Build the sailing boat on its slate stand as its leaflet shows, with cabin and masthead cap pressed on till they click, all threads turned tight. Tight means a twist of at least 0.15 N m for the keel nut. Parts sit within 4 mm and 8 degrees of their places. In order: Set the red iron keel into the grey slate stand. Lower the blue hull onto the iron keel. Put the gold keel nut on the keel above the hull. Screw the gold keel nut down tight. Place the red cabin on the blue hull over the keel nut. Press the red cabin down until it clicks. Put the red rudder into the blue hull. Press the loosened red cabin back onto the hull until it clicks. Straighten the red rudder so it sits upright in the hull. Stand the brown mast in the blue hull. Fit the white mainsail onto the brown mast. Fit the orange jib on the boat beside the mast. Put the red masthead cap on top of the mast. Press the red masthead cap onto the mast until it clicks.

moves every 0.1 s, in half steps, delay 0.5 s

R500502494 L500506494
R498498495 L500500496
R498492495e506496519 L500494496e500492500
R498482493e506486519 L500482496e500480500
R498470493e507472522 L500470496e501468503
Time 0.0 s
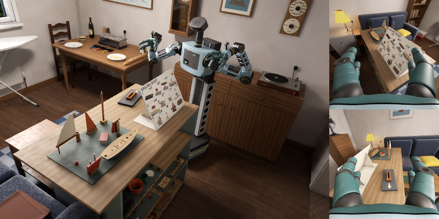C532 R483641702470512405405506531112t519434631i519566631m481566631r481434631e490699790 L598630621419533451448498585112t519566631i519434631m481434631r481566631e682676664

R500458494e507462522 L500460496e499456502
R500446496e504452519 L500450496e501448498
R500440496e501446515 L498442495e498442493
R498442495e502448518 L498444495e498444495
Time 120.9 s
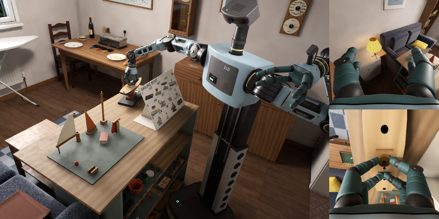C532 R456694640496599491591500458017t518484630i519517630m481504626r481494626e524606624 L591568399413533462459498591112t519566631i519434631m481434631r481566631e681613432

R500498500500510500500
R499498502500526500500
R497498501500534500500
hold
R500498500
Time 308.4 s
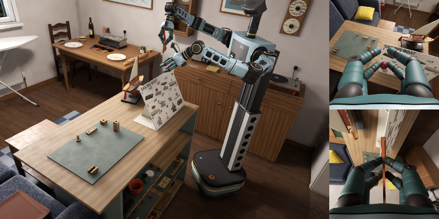C532 R513608632489591461595498468000t519492631i519507631m481507630r481493631e569588704 L514622557427565521525498597012t519514631i519486631m481486631r481514631e626607525

B500492500
B500493500
B500494500
B500495500
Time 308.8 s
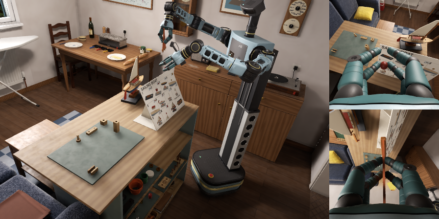C532 R512608636489591461595498468000t519492631i519507631m481507630r481493631e568588708 L513622561427565521525498597012t519514631i519486631m481486631r481514631e624607529

hold
hold
B500499500
Lm500516494 B500497500
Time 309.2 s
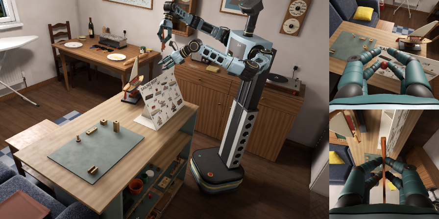C532 R511608639489591461595498468000t519492631i519507631m481507630r481493631e567588711 L512622564427565521525498597012t519514631i519486631m481486631r481514631e624607532

B500496500
B500495500
B500493500
B500491500
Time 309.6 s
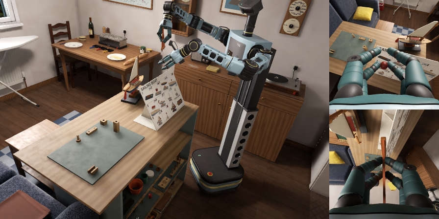C532 R511608640489591461595498468000t519492631i519507631m481507630r481493631e567588712 L511622565427565521525498597012t519514631i519486631m481486631r481514631e623607533

B500490500
Lm500516493r500484494 B500490500
B500490500
B500490501
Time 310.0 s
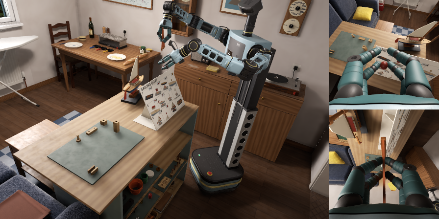C532 R510608641489591461595498468000t519492631i519507631m481507630r481493631e566588714 L511622567427565521525498597012t519514631i519486631m481486631r481514631e623607535

B500490501
Lr500483493 B499490500
B499490500
B500491500
